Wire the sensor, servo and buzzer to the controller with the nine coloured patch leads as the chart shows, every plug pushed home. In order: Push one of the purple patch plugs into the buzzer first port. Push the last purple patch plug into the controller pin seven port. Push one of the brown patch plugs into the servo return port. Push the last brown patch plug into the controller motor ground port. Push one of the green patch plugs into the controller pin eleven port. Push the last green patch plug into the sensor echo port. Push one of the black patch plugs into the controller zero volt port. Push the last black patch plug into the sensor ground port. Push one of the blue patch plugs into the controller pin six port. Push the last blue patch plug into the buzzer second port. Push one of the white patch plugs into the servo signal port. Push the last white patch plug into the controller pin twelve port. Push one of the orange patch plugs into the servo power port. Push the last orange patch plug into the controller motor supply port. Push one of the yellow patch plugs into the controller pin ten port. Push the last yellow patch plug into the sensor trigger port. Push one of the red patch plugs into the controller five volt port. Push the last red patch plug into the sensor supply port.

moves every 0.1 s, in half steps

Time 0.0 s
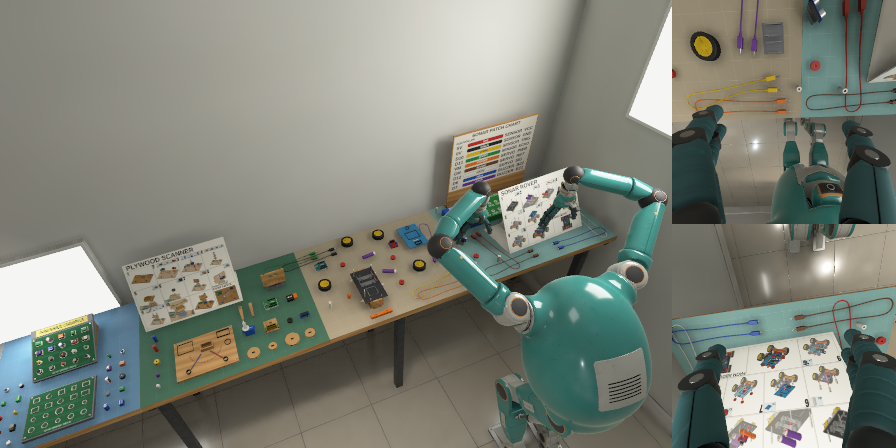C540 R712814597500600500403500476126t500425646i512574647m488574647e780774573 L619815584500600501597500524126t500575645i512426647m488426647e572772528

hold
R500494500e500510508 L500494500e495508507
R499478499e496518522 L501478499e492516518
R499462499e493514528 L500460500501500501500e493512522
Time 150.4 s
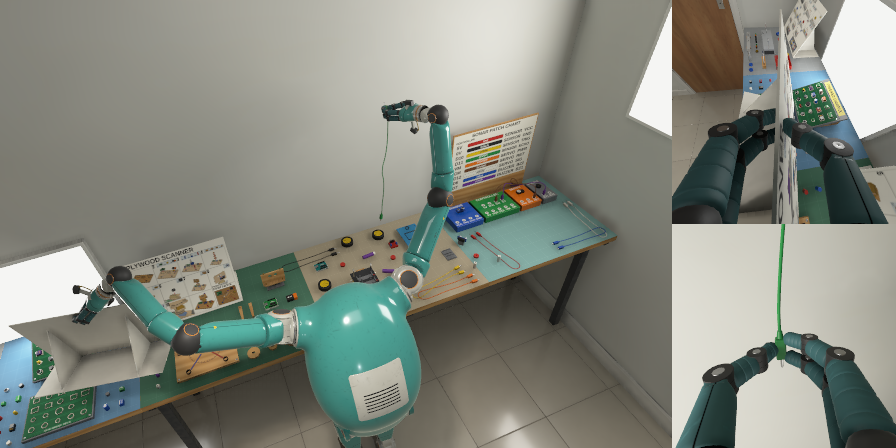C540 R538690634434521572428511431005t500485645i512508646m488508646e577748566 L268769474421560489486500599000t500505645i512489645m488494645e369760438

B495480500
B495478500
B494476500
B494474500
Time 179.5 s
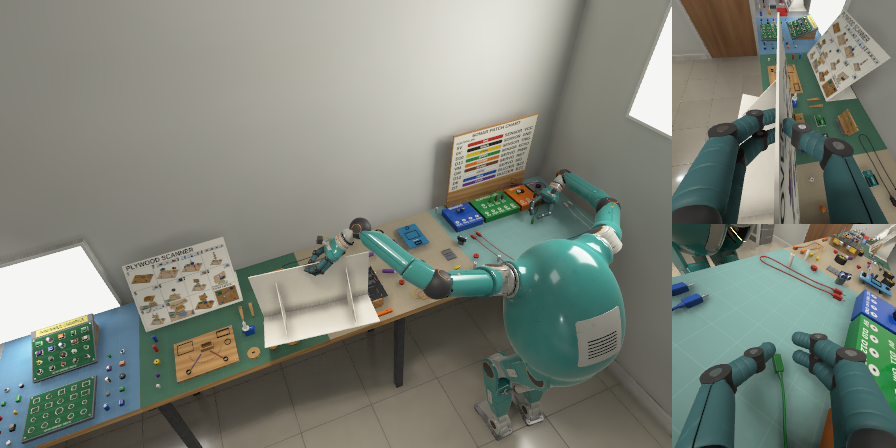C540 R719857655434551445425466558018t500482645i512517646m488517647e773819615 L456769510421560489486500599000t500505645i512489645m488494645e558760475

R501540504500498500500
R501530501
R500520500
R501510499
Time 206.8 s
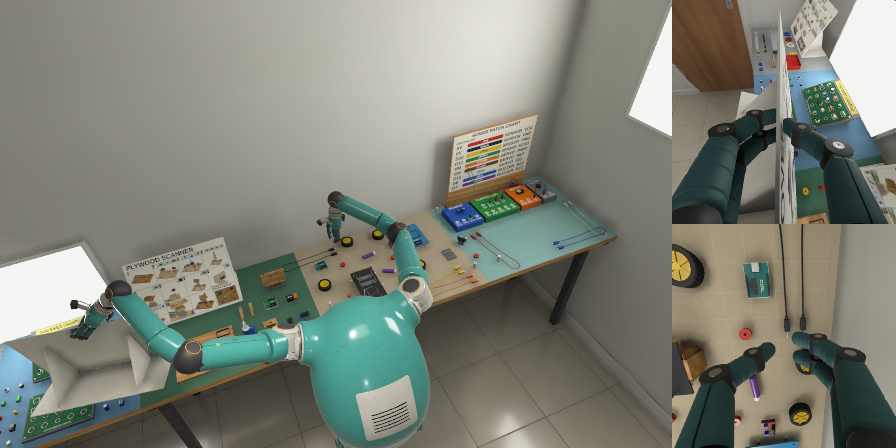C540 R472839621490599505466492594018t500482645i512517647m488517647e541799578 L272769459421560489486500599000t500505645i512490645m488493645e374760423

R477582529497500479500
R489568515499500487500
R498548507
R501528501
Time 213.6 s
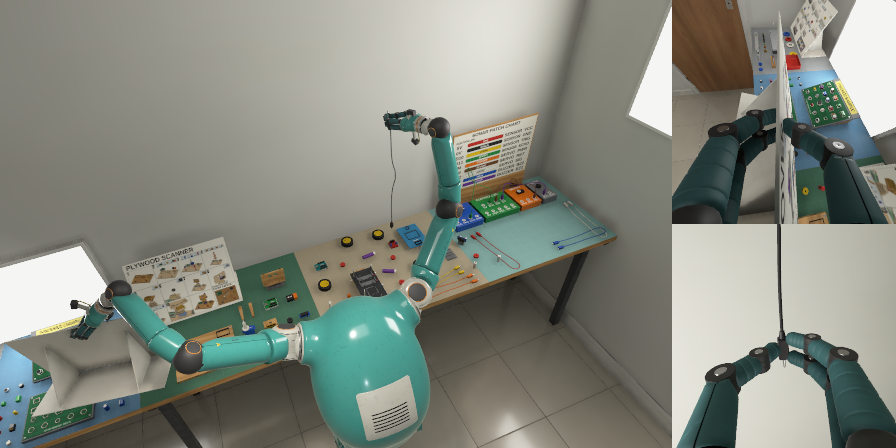C540 R538690618441519578421507439005t500488644i512510646m488511646e583750552 L272769459421560489486500599000t500505645i512489645m488493645e374760423

R523500501
R514498501
R508498500
hold
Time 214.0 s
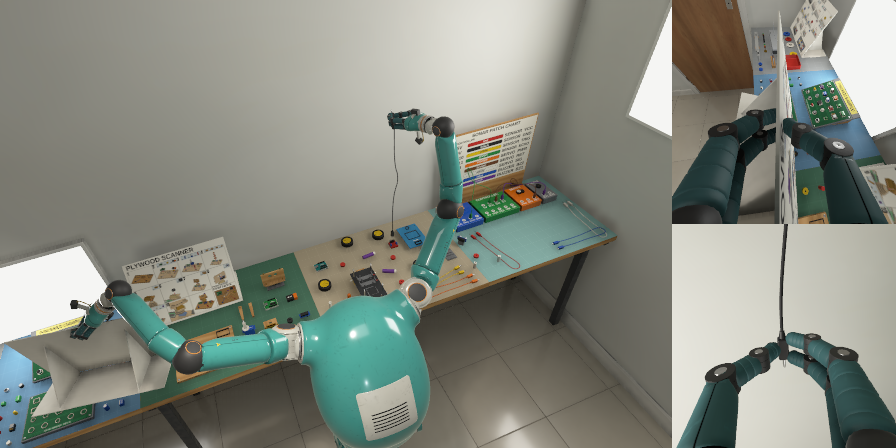C540 R542690618441519578421507439005t500488644i512510646m488510646e583750552 L272769459421560489486500599000t500505645i512489645m488493645e374760423

hold
hold
hold
hold
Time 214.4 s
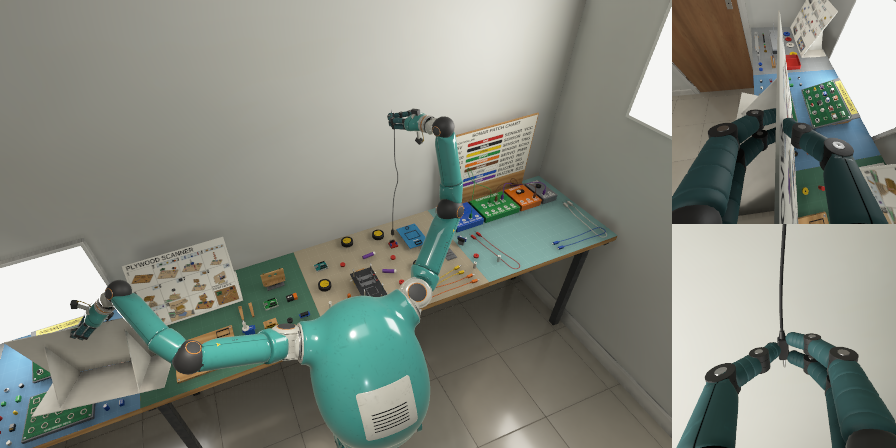C540 R542690618441519578421507439005t500488644i512510646m488510646e583750552 L272769459421560489486500599000t500505645i512489645m488493645e374760423

hold
hold
hold
hold
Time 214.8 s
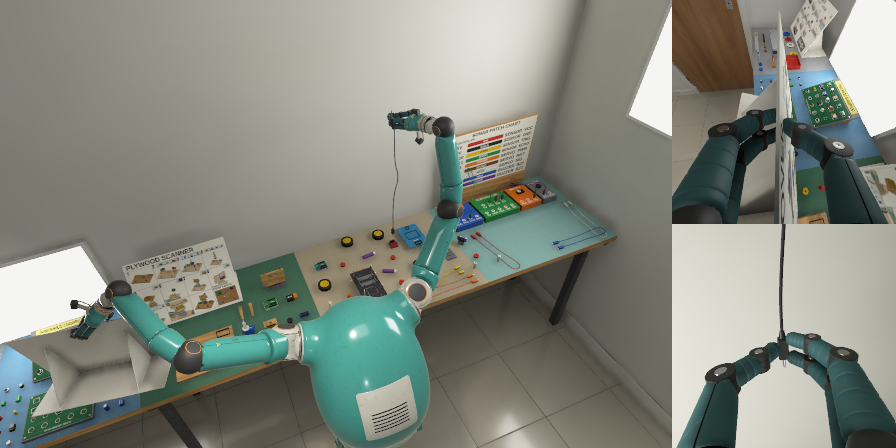C540 R542690618441519578421507439005t500488644i512510646m488510646e583750552 L272769459421560489486500599000t500505645i512489645m488493645e374760423

hold
hold
hold
hold
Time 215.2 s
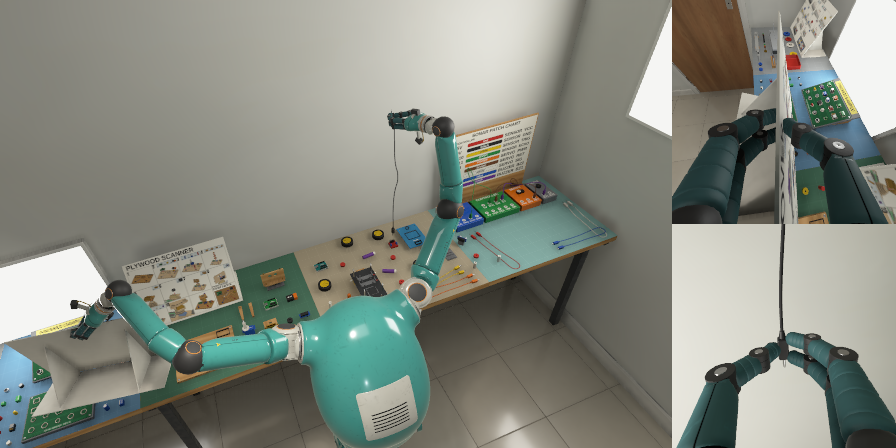C540 R542690618441519578421507439005t500488644i512510646m488510646e583750552 L272769459421560489486500599000t500505645i512489645m488493645e374760423

hold
hold
hold
hold
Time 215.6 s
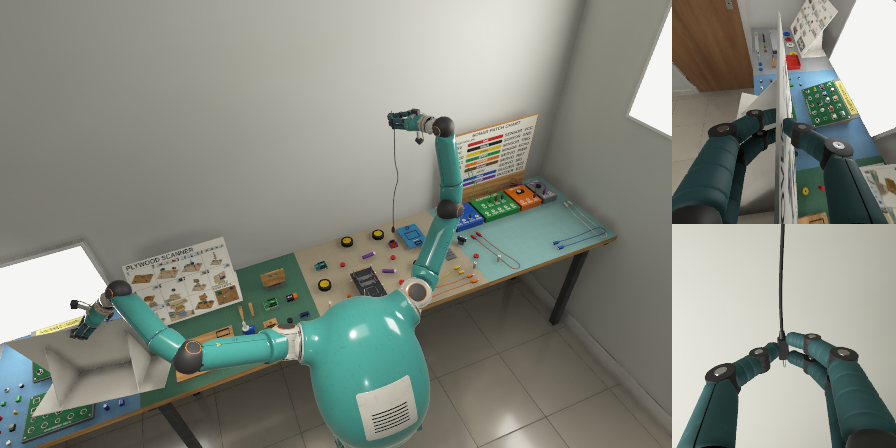C540 R542690618441519578421507439005t500488644i512510646m488510646e583750552 L272769459421560489486500599000t500505645i512489645m488493645e374760423

hold
hold
hold
hold
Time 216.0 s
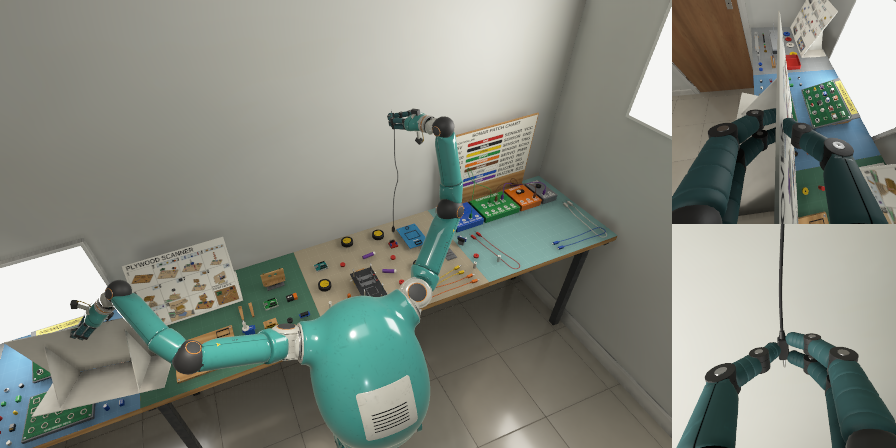C540 R542690618441519578421507439005t500488644i512510646m488510646e583750552 L272769459421560489486500599000t500505645i512489645m488493645e374760423

hold
hold
hold
hold
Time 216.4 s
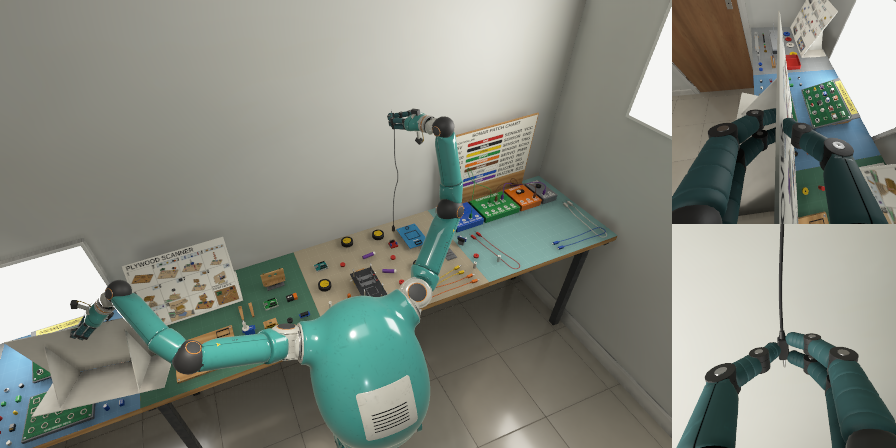C540 R542690618441519578421507439005t500488644i512510646m488510646e583750552 L272769459421560489486500599000t500505645i512489645m488493645e374760423

hold
hold
hold
hold
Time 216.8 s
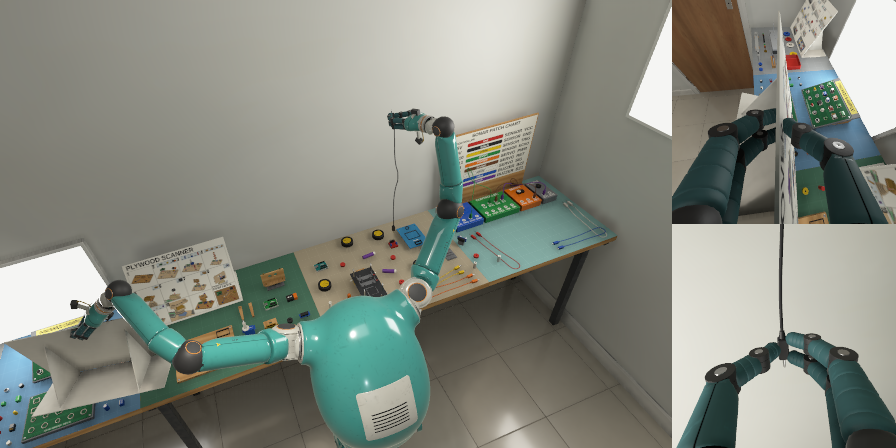C540 R542690618441519578421507439005t500488644i512510646m488510646e583750552 L272769459421560489486500599000t500505645i512489645m488493645e374760423

hold
hold
hold
hold
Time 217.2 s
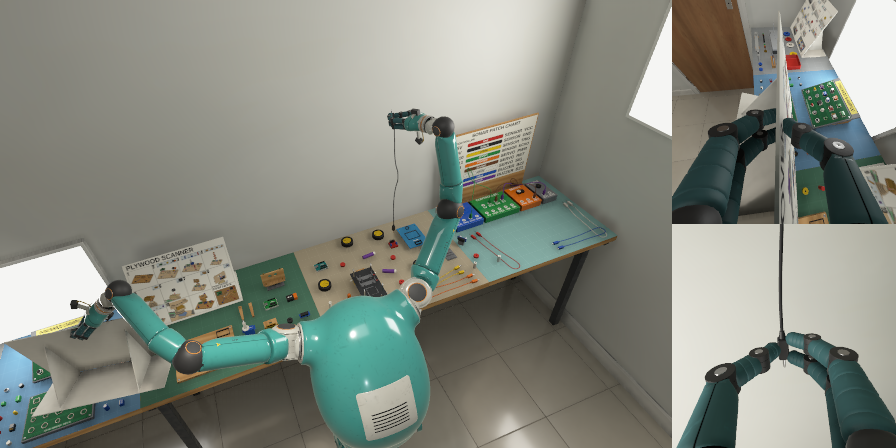C540 R542690618441519578421507439005t500488644i512510646m488510646e583750552 L272769459421560489486500599000t500505645i512489645m488493645e374760423

hold
hold
hold
hold
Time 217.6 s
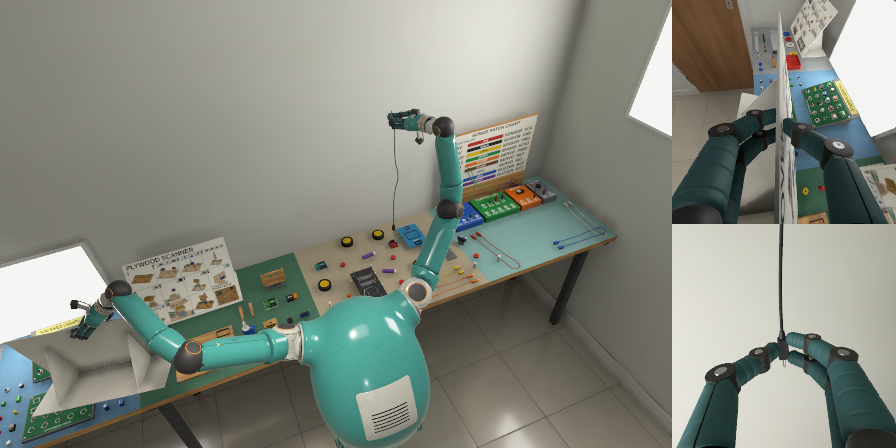C540 R542690618441519578421507439005t500488644i512510646m488510646e583750552 L272769459421560489486500599000t500505645i512489645m488493645e374760423

hold
hold
hold
B500499500
B500497500
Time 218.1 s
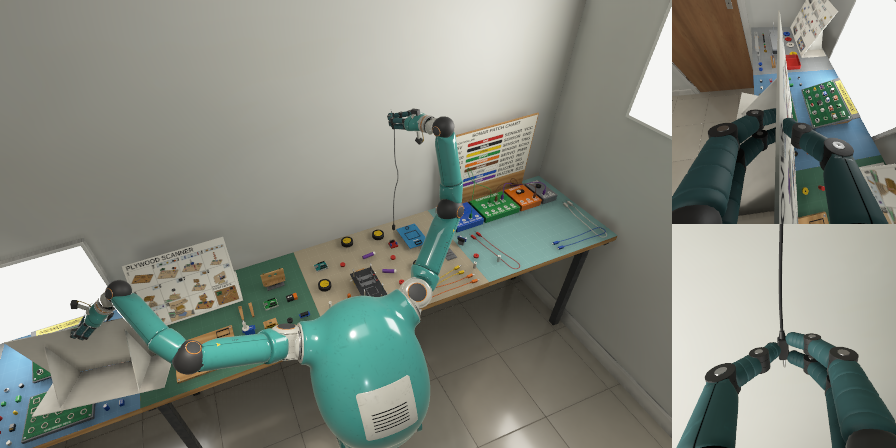C540 R542690618441519578421507439005t500488644i512510646m488510646e583750552 L272769459421561489486500599000t500505645i512489645m488493645e374760424

B499494500
B499492500
B498490500
B498488500
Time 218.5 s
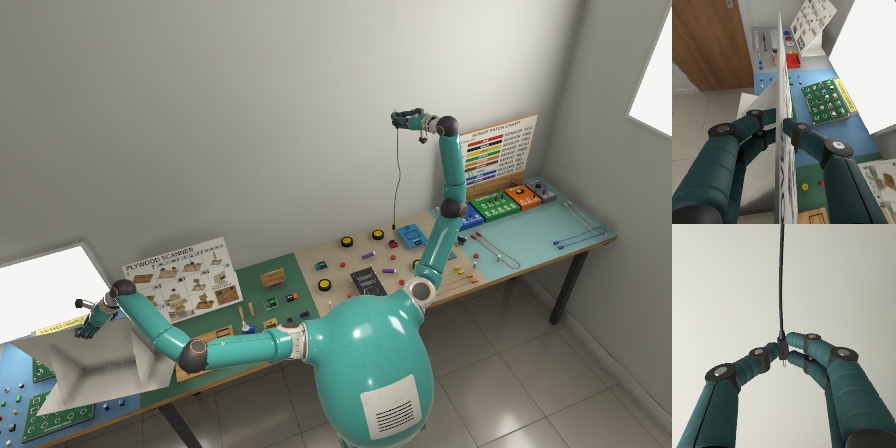C540 R545690619441519578421507439005t500488644i512510646m488510646e587750552 L275769460421560489486500599000t500505645i512489645m488493645e378760424

B498486500
B498483501
B498481501
Rt500528484i500474485m500475486 B497479500
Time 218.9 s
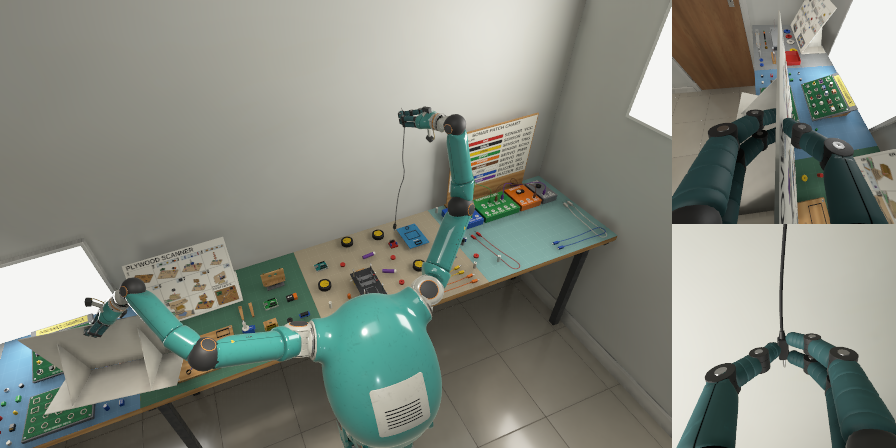C540 R553690621441519578421507439005t500488644i512510646m488510646e594750554 L283769461421560489486500599000t500505645i512489645m488493645e385760425

B497478500
B497476500
B496474501
B496472501
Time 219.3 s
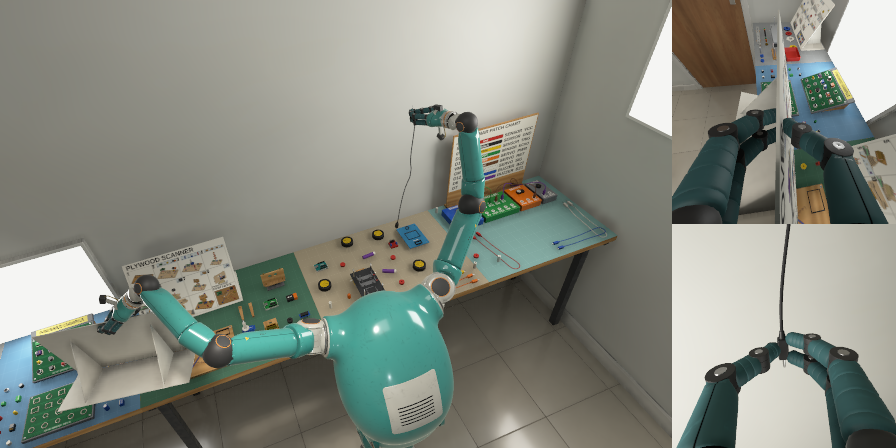C540 R563690623441519578421507439005t500488644i512510646m488510646e604750556 L294769463421561489486500599000t500505645i512489645m488493645e395760427

B496470500
B496469500
B496468500
B496466501
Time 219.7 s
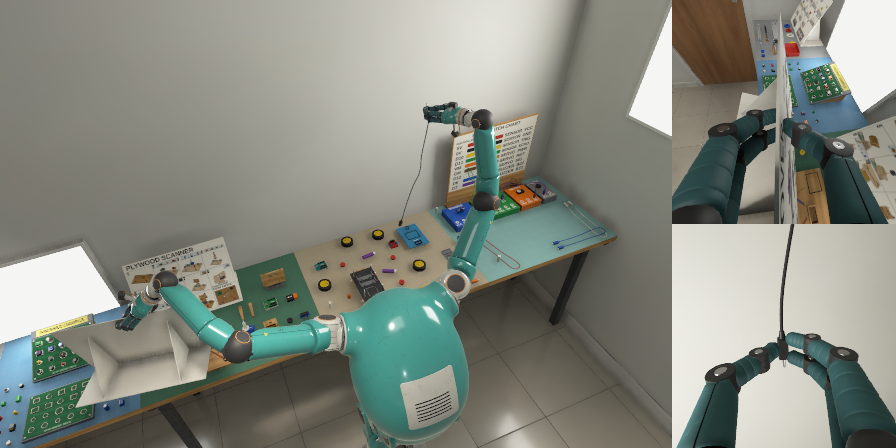C540 R577690625441519578421507439005t500488644i512510646m488510646e617750558 L308769465421560489486500599000t500505645i512489645m488493645e408760430

B495465501
B495464501
B495463500
B495462500
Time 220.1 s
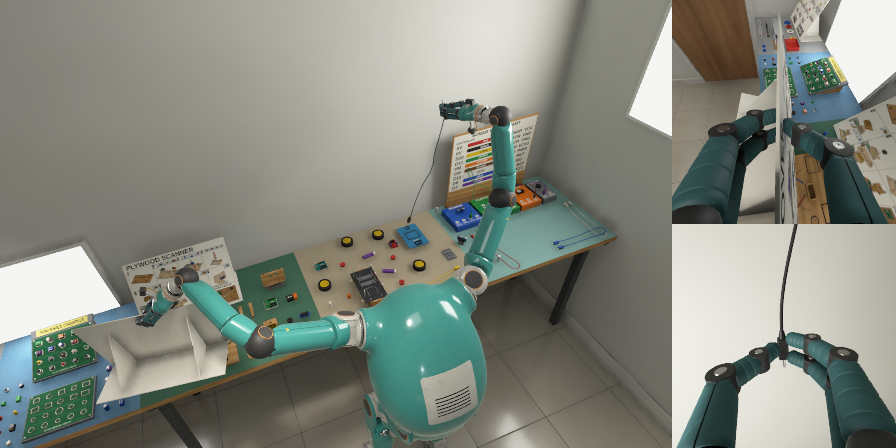C540 R592690628441519578421507438005t500488644i512510646m488510646e632750562 L324769468421560489486500599000t500505645i512489645m488493645e424760432

R501502501 B495462501
B494461501
B494460500
B495460500
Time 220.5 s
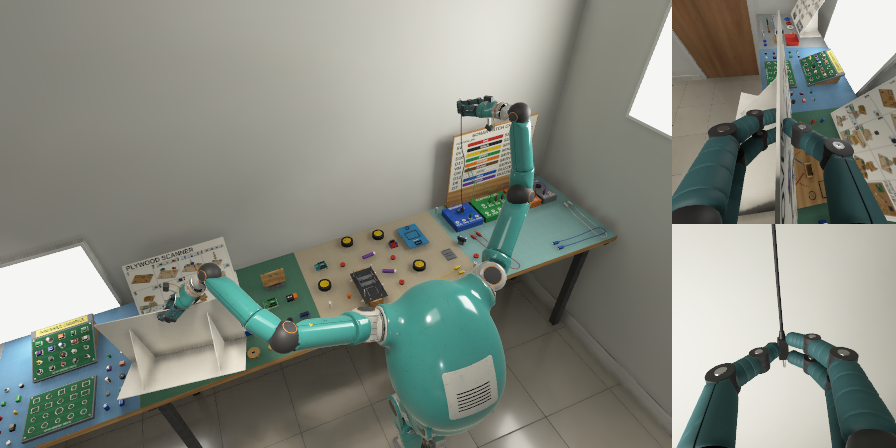C540 R609690632440519578422507438005t500488644i512510646m488510646e649750565 L341769471421560489486500599000t500505645i512489645m488493645e441760436

B495460501
B495460501
B494460501
B494460501
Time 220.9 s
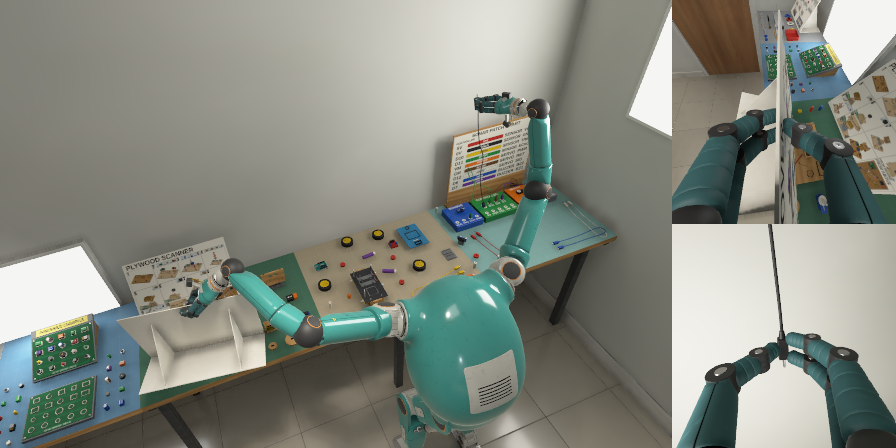C540 R626690636440519578422507438005t500488644i512510646m488510646e666750569 L358769474421560489485500599000t500505645i512489645m488493645e458760439

B495460500
B495460500
B495461501
B495462501
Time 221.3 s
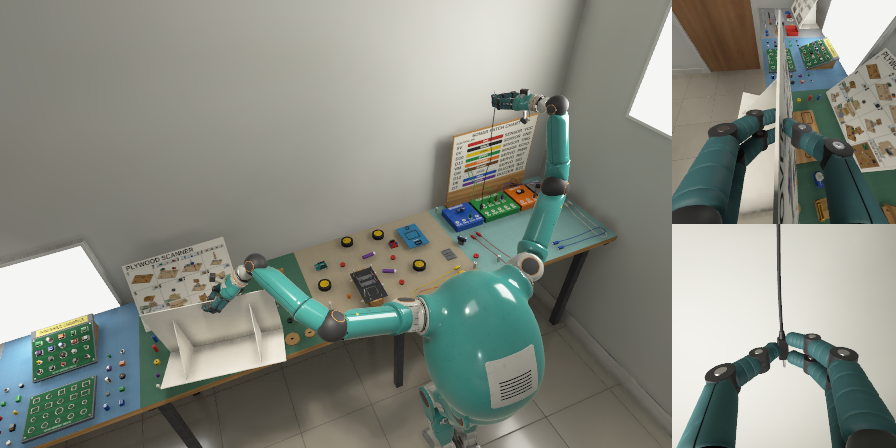C540 R643690639440519578422507438005t500488644i512510646m488510646e683750573 L375769477421560488485500599000t500505645i512489645m488493645e476760442

B495463500
B495464500
B495464501
B495465501
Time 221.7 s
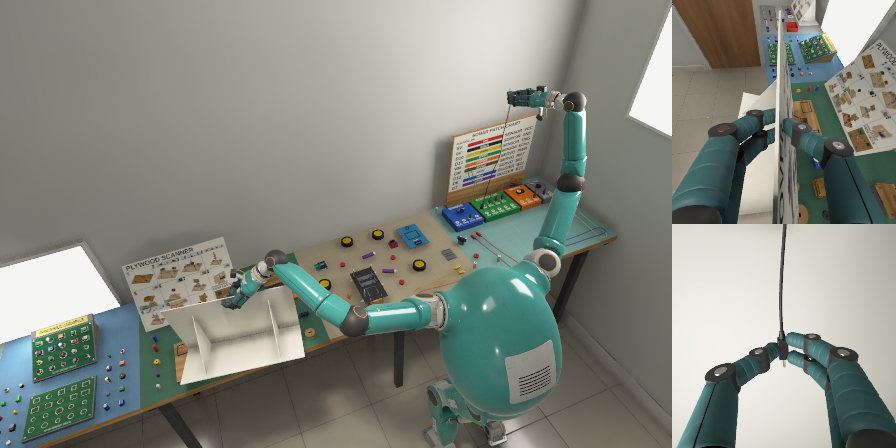C540 R658690642440519578422507438005t500488644i512510646m488510646e699750576 L391769480421560488485500599000t500505645i512489645m488493645e492760445

B495467500
B496469500
B496470501
B496471501
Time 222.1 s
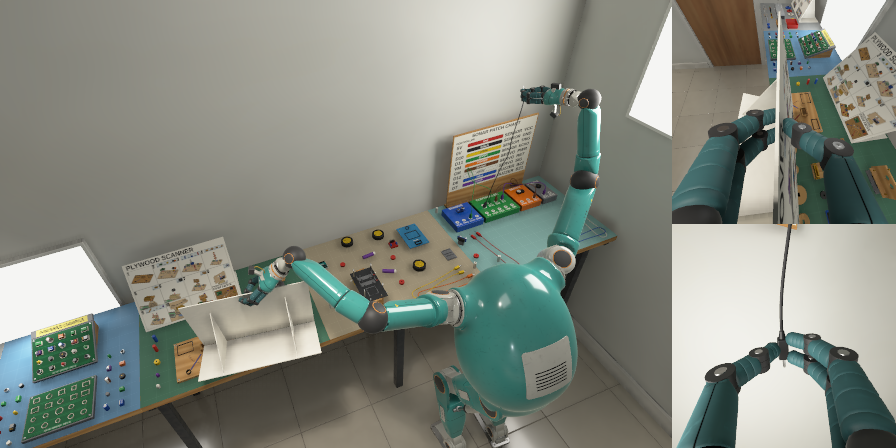C540 R672690645440519578422507438005t500488644i512510646m488510646e713750579 L404769482421560488485500599000t500505645i512489645m488493645e506760448

B496473500
B497474500
B497477500
B497478501
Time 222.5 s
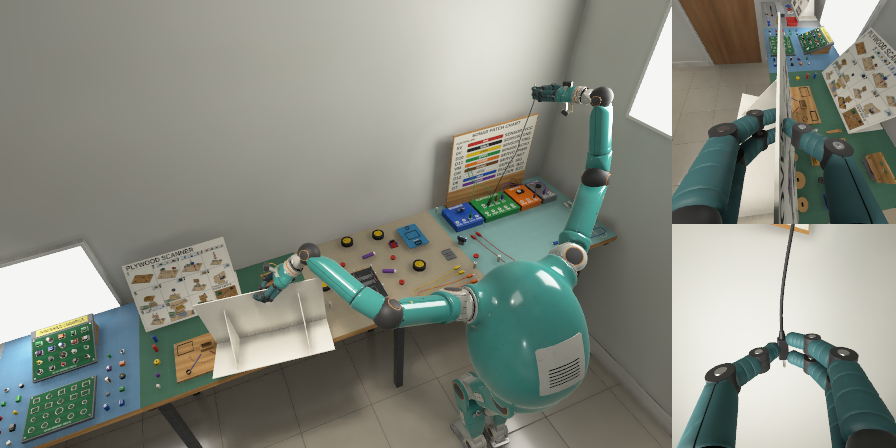C540 R683690647440519578422507438005t500488644i512510646m488510646e724750581 L415769485421560488485500599000t500505645i512489645m488493645e517760450

B497480501
B498482500
B498485500
B498487500
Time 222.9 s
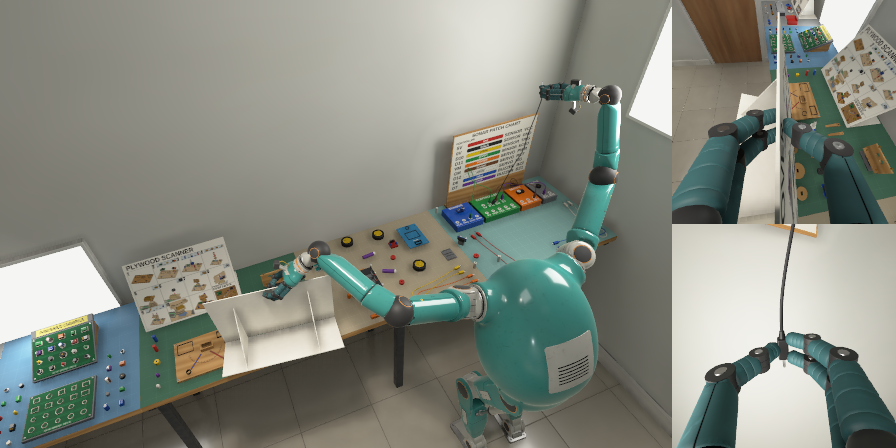C540 R690690649440519577422507438005t500488644i512510646m488510646e732750583 L423769486421560488485500599000t500505645i512489645m488493645e525760451

B498489500
B499491500
B499493500
B499495500
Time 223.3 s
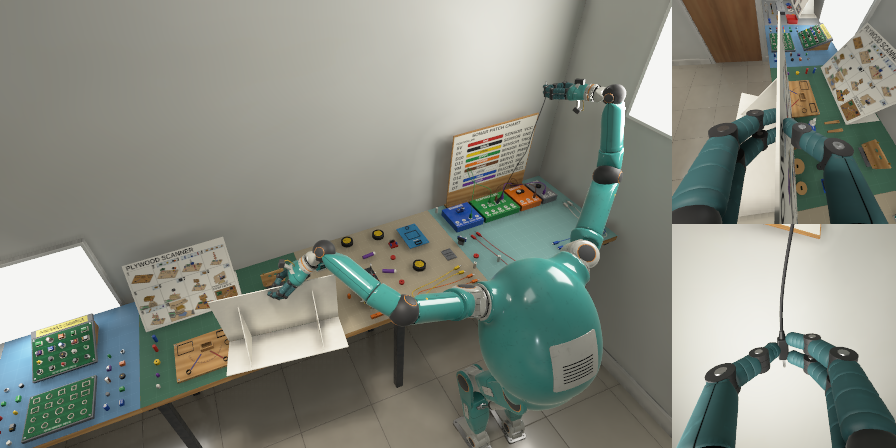C540 R693690650440519577422507438005t500488644i512510646m488510646e736750584 L426769486421560488485500599000t500505645i512490645m488493645e529760452

hold
hold
hold
hold
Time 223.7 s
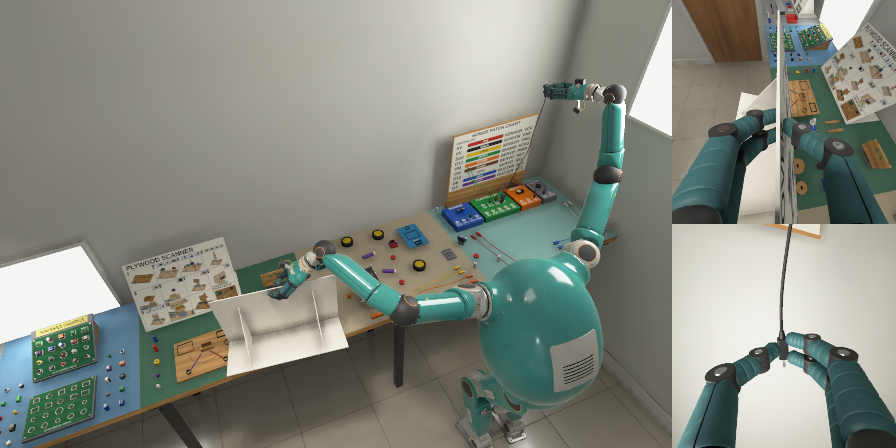C540 R693690650440519577422507438005t500488644i512510646m488510646e736750584 L426769486421561488485500599000t500505645i512490645m488493645e529760452

hold
hold
hold
hold
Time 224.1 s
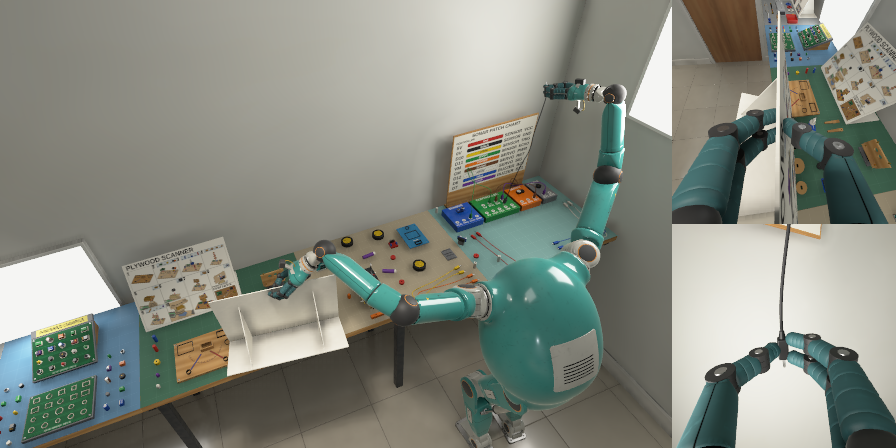C540 R693690650440519577422507438005t500488644i512510646m488510646e736750584 L426769486421560488485500599000t500505645i512490645m488493645e529760452

R500504500
R501524501
R501548501
R504574502
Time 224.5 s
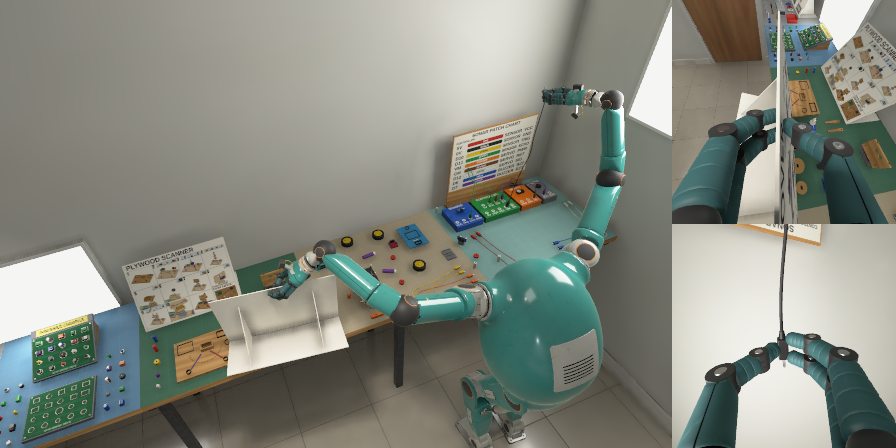C540 R693697650440519578422507438005t500488644i512510646m488510646e741755584 L426769486421561488485500599000t500505645i512489645m488493645e529760452

R503594500
R501610499
R503618497e591556434
R508624490e593536403
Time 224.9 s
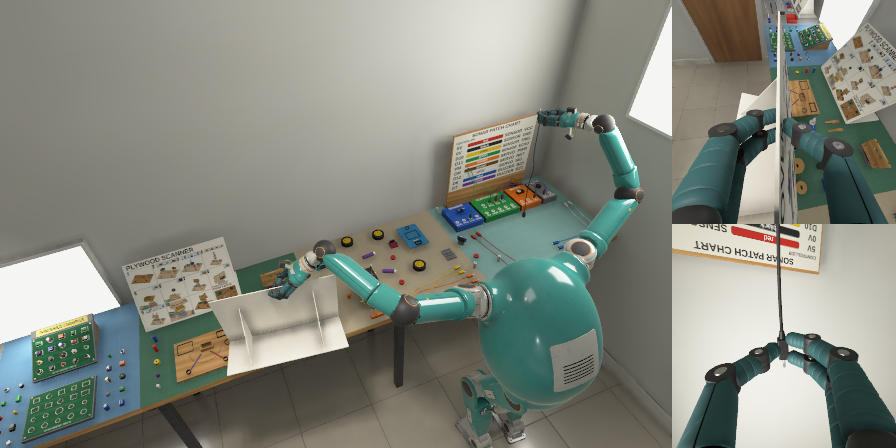C540 R694718650440518578422508438005t500488644i512510646m488510646e758769576 L426769486421560488485500599000t500505645i512489645m488493645e529760452

R516622482497498500500
R528614469489498497500
R540608458481500493500
R546600450472500490500
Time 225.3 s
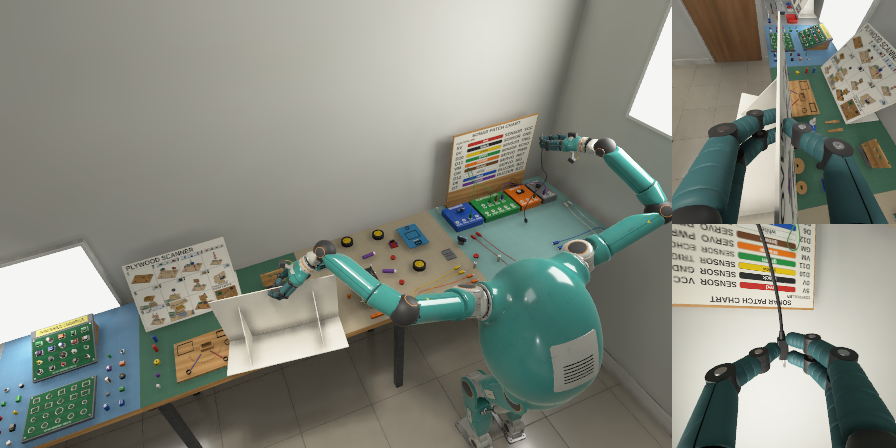C540 R699743643441525577422505438005t500488644i512510646m488510646e772770550 L426769486421560488485500599000t500505645i512489645m488493645e529760452

R548596449465502486500e517502433
R548596449457504482500
R545598451450504478500
R538600455443508473500
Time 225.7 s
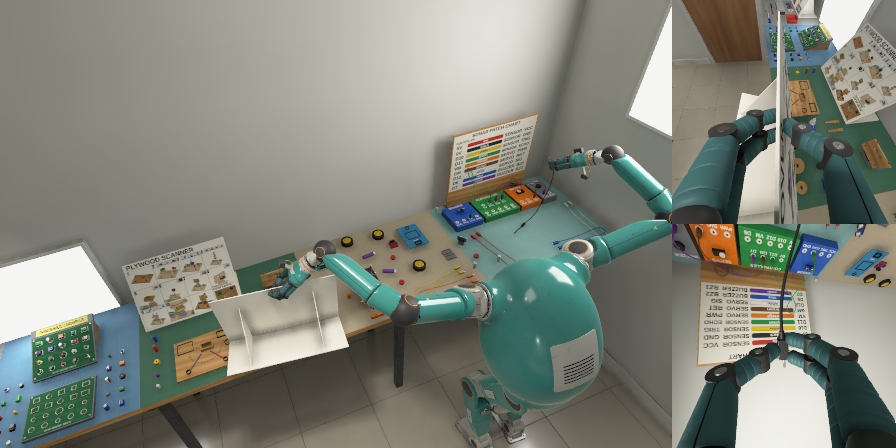C540 R710768630449559563420495441005t500488644i512510646m488510646e775770538 L427769486421560488485500599000t500505645i512489645m488493645e529760452

R525604462439510471500
R501608475436512469500
R478614488437514466500
R457612506442516466500
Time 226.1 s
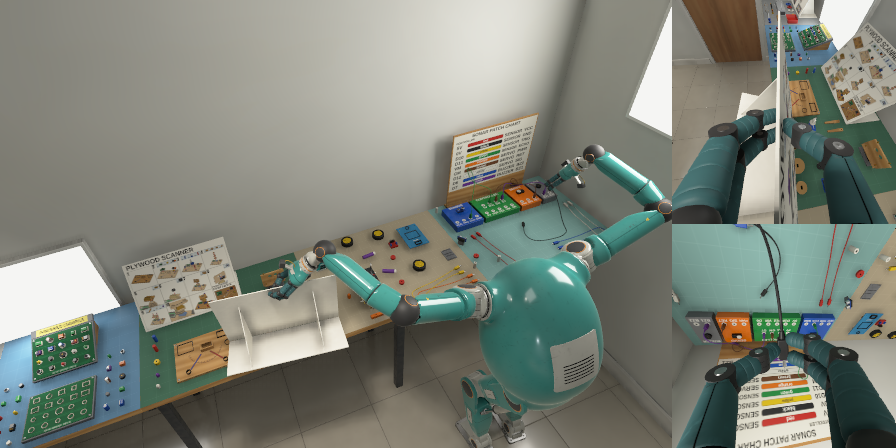C540 R709792625472590532412489453005t500488644i512510646m488510646e771768550 L426769486421560488485500599000t500505645i512489645m488493645e529760452

R445608520449516468500
R440606532458514471500
R440602538467512476500e424564625
R441602542475508482500
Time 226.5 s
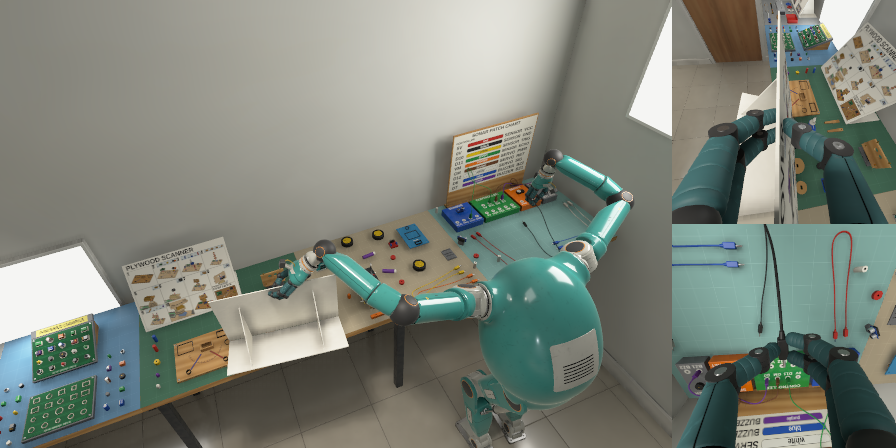C540 R697815631492600505407495465005t500488644i512510646m488510646e758782583 L426769487421560488485500599000t500505645i512489645m488493645e529760452

R447598546484504488500
R457606547490502492500
R465608548497502497500
R477612543
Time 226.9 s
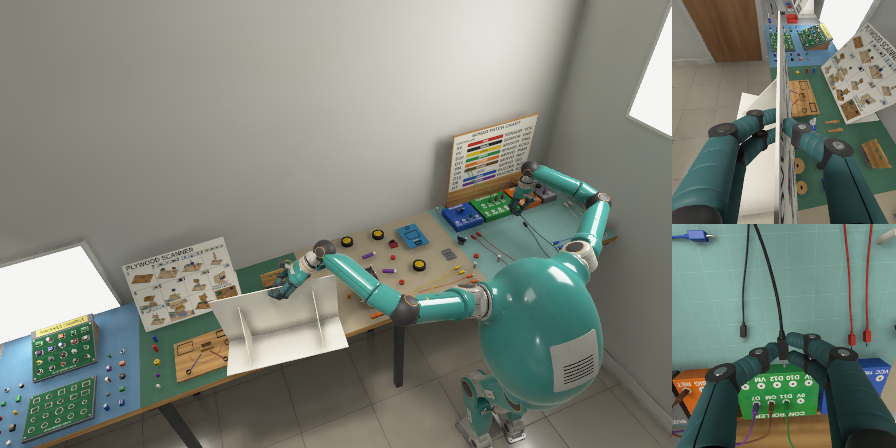C540 R688838641498600498406497467005t500488644i512510646m488510646e746794595 L426769486421560488485500599000t500505645i512489645m488493645e529760452

R486610535
R493602522
R498588510e500528500
R500564503
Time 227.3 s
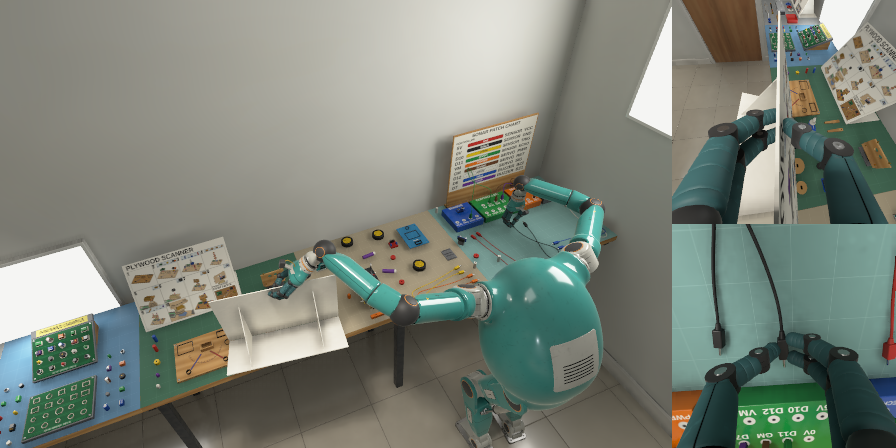C540 R687858645498600498406497467005t500488644i512510646m488510646e744803597 L426769486421560488485500599000t500505645i512489645m488493645e529760452

R500542500
R501524499
hold
hold
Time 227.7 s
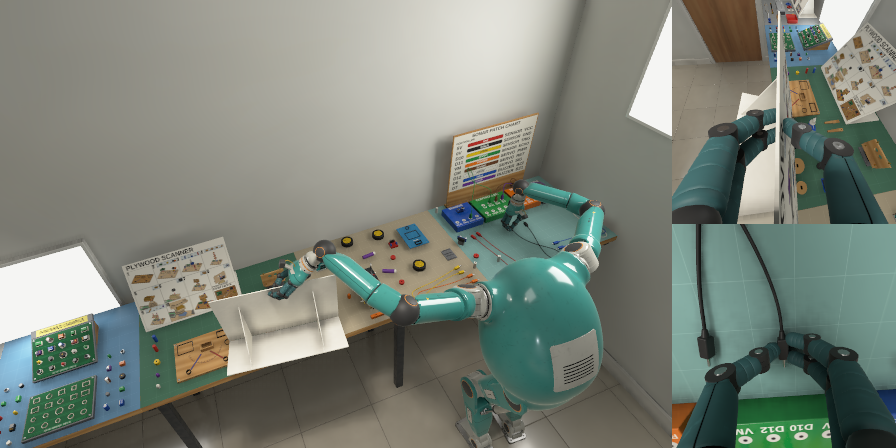C540 R687864645497600498406497467005t500488644i512510646m488510646e744805597 L426769486421560488485500599000t500505645i512489645m488493645e529760452

hold
hold
R500500500
Rt500525487i500476487m500477487
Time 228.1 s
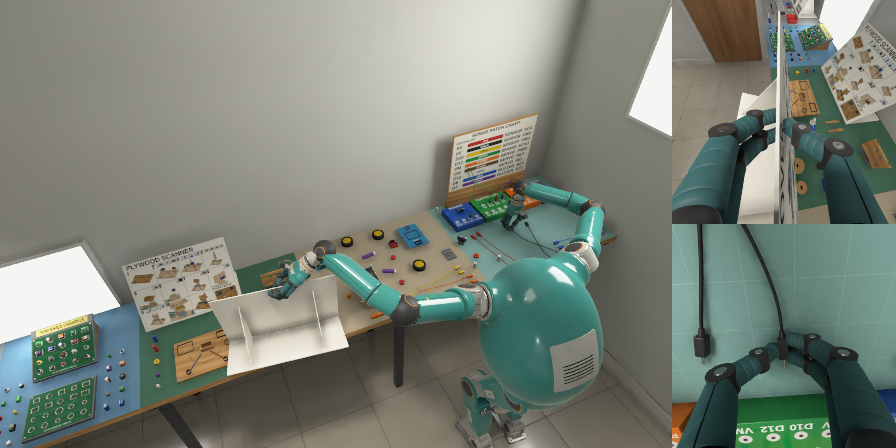C540 R687864645497600499406497467005t500488644i512510646m488510646e744805597 L426769486421560488485500599000t500505645i512489645m488493645e529760452

Rt500512495i500489495m500489495
Rt500499500i500501500m500501500
Rt500499500i500502500m500502500
Rt500498500i500503500m500503500
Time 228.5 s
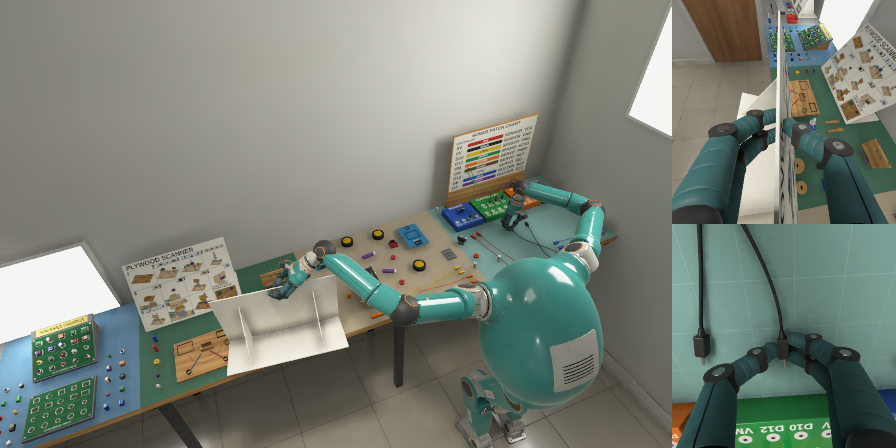C540 R687864645497600499406497467010t500485645i512512646m488512646e744805597 L426769486421560488485500599000t500505645i512489645m488493645e529760452

Rt500497500i500503500m500503500
Rt500493500i500508500m500508500
Rt500493500
Rt500496500
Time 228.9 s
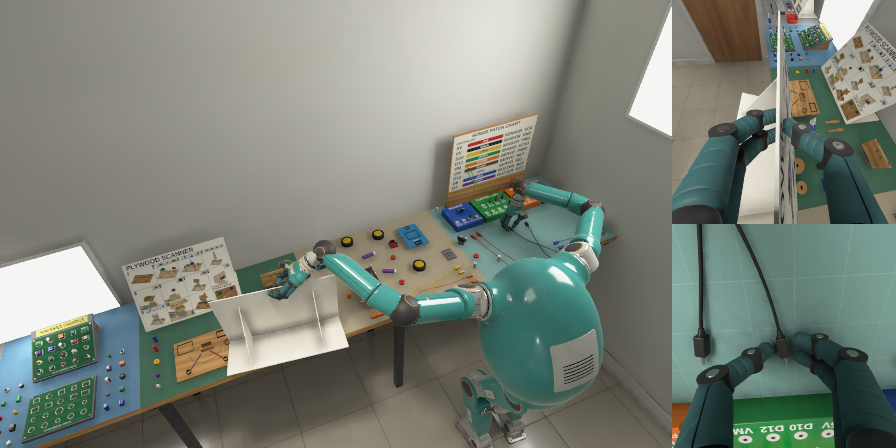C540 R687864645497600499406497467021t500480645i512518646m488518646e744805597 L426769486421560488485500599000t500505645i512489645m488493645e529760452

hold
hold
R500498500
Ri500501500
hold
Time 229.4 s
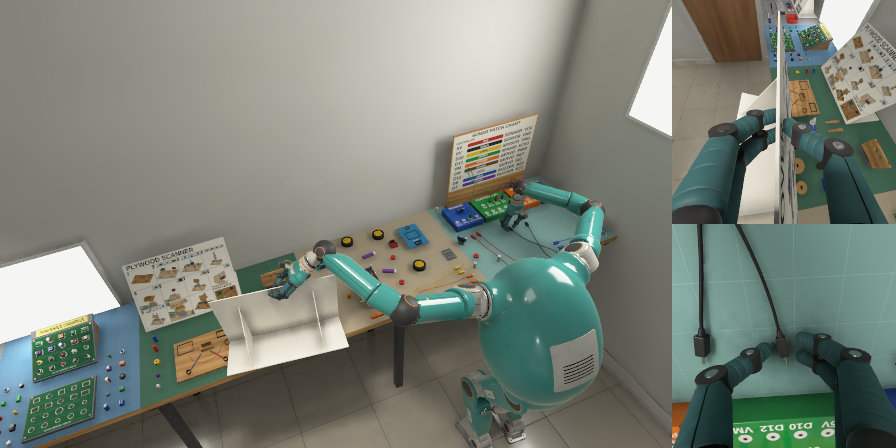C540 R687863645497600499406497467025t500478645i512521646m488521646e744805597 L426769486421560488485500599000t500505645i512489645m488493645e529760452

hold
R500488500503506500500
R500470500504516502500
R500462497510534505500
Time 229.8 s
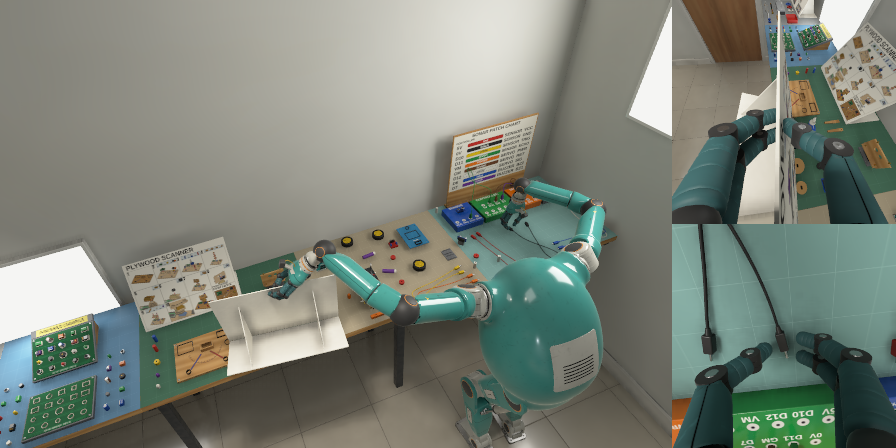C540 R687859646496600501403497475026t500478645i512521646m488521646e745803596 L426769486421560488485500599000t500505645i512489645m488493645e529760452

R500468494517552506500
R500474494521568511500
R499480496522576518500
R499484496521580524500
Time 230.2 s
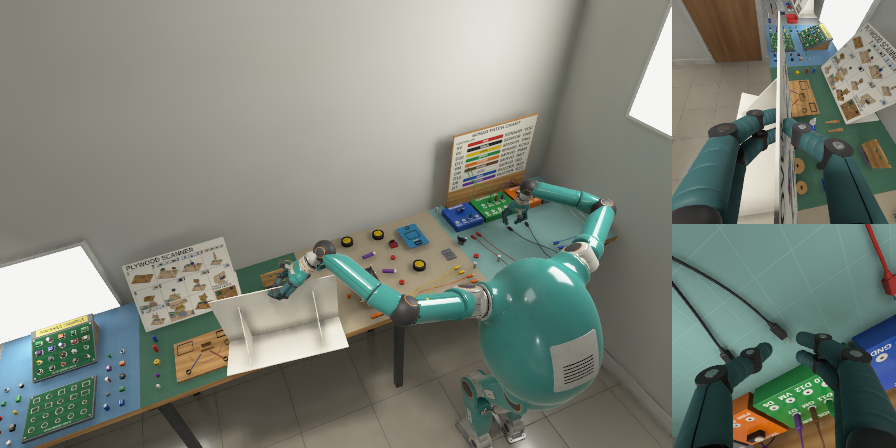C540 R686854645492598521404487525026t500478645i512521646m488521646e751800591 L426769486421560488485500599000t500505645i512489645m488493645e529760452

R500490494521582527500
R499494493521580532500
R497498494519578536500e527484473
R499500496518578541500
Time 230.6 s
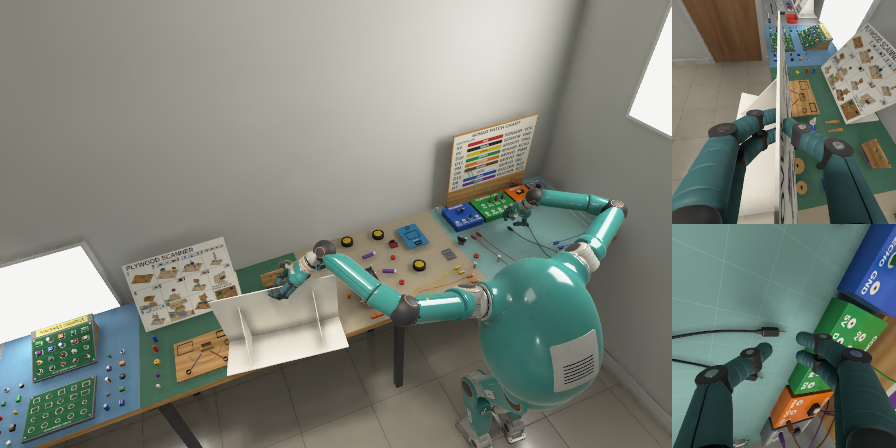C540 R686852644488590542440460569026t500478645i512521646m488521646e758797585 L426769486421560488485500599000t500505645i512489645m488493645e529760452

R499502496516576545500
R500502494516572550500
R500504494516570553500
R499504496516568556500
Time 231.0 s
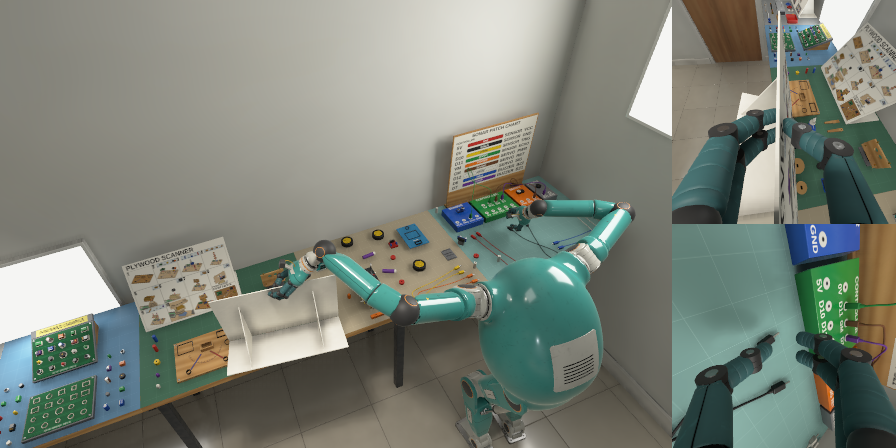C540 R686853644484578561501439579026t500478645i512521646m488521646e763796580 L426769486421560488485500599000t500505645i512489645m488493645e529760452

R497504494515564559500t500499500
R499504496514560563500
R499504496514556566500
R499504496513548562500
